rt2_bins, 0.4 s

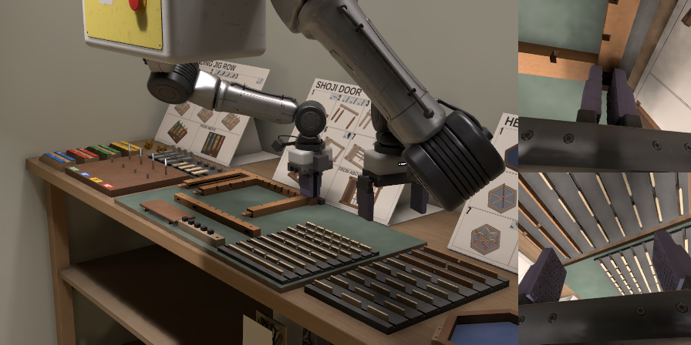R 304 -220 153, 0 0 -100, -96 26 0, 94. L 488 219 45, 0 0 -100, 100 -1 0, 10. Base. Camera -652 -1125 581, 57 78 -27, 80 -59 -1

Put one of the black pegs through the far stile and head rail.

0 128 128 128 128 128 128 0 128 128 128 128 128 128 187 128 128 128
